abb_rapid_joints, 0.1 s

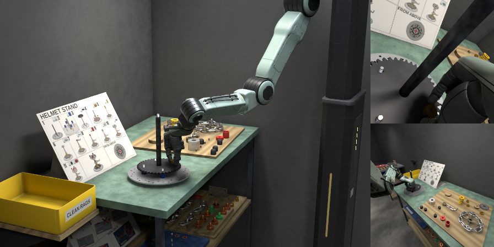R joints -69 30 63 -39 -102 99, 403 480 65, 3 -3 -100, 82 -58 5, 14, tips 19 32 148, 22 79 150, 8 52 83, -13 49 75. Torso joints 777. Camera -607 2163 763, 48 -84 -27, -87 -49 0
MoveAbsJ [-69.4,30.1,62.8,-39.0,-101.8,99.3], vmax, fine, tool0;
g_MoveTo 14.2;
Set_thumb [18.6,31.9,148.0];
Set_index [21.8,78.8,149.7];
Set_middle [8.3,51.6,83.3];
Set_ring [-13.3,48.6,75.0];
Set_torso [777.0];

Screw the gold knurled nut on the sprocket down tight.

MoveAbsJ [-69.6,27.0,67.7,-40.0,-98.6,92.9], vmax, fine, tool0;
g_MoveTo 13.0;
Set_thumb [19.5,35.0,149.0];
Set_index [20.8,80.8,149.7];
Set_middle [7.4,52.6,90.1];
Set_ring [-13.3,48.6,79.9];
